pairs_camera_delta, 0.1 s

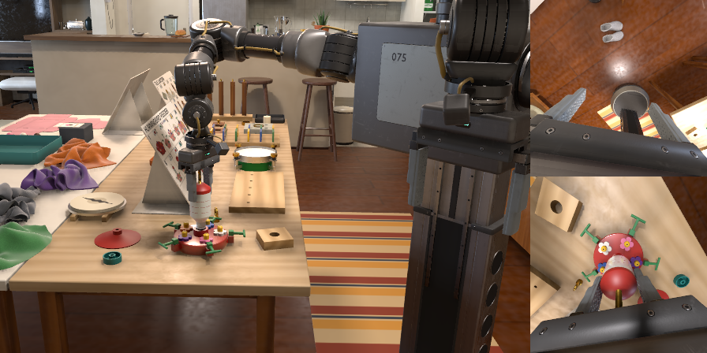R -164 42 1338, -2 95 31, -50 26 -83, 53. L 234 38 635, -2 95 31, -69 -23 69, 110. Base. Camera 597, 2 -95 -31

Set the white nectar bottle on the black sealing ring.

R: position x=+0 y=+4 z=+2 rotation rx=-0.1 ry=+0.0 rz=+0.1 grip=-10 | L: position x=+0 y=+0 z=+0 rotation rx=+0.0 ry=+0.0 rz=+0.1 | base forward=+0 left=+0 turn_left=+0.0
